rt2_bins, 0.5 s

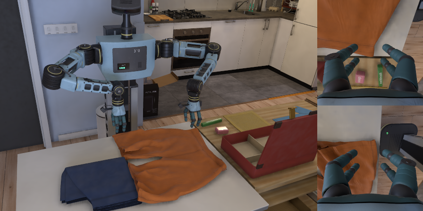R 319 -124 854, 4 0 -100, -100 1 -4, 54, tips 19 -35 131, 19 35 131, -19 35 131, -19 -35 131. L 396 276 856, 4 0 -100, -100 0 -4, 53, tips 19 35 131, 19 -34 131, -19 -35 131, -19 34 131. Base. Camera 1579 -430 1677, -81 34 -47, 37 93 4

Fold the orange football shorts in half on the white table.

0 126 131 104 127 122 128 135 128 128 128 128 128 128 128 128 128 128 128 128 128 130 104 127 122 126 137 128 128 128 128 128 128 128 128 128 128 128 128 128 128 128
